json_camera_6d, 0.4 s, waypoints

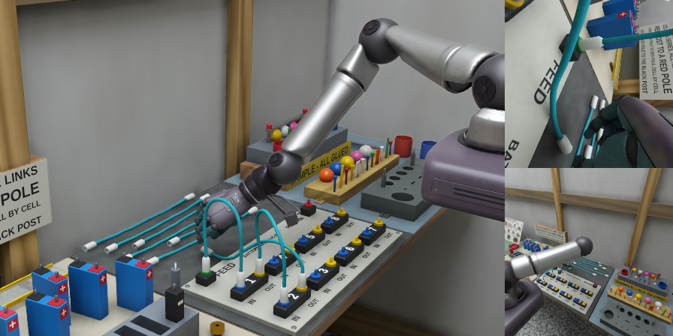R -98 155 1500, -44 58 69, -73 22 -64, 12, tips 15 27 125, 15 66 125, 6 43 74, -10 41 66, -22 39 59. Base. Camera 714, 3 -94 -35
{"arm": {"position": [-0.098, 0.155, 1.500], "rotation": [0.522, 0.788, -0.326, -0.733, 0.218, -0.644], "gripper": 0.012, "thumb": [0.015, 0.027, 0.125], "index": [0.015, 0.066, 0.125], "middle": [0.006, 0.043, 0.074], "ring": [-0.010, 0.041, 0.066], "little": [-0.022, 0.039, 0.059]}, "base": [0.000, 0.000, 0.000]}

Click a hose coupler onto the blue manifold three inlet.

{"arm": {"position": [-0.097, 0.161, 1.501], "rotation": [0.480, 0.832, -0.280, -0.741, 0.214, -0.636], "gripper": 0.012, "thumb": [0.015, 0.028, 0.125], "index": [0.015, 0.066, 0.125], "middle": [0.006, 0.043, 0.074], "ring": [-0.010, 0.041, 0.066], "little": [-0.021, 0.039, 0.059]}, "base": [0.000, 0.000, 0.000]}
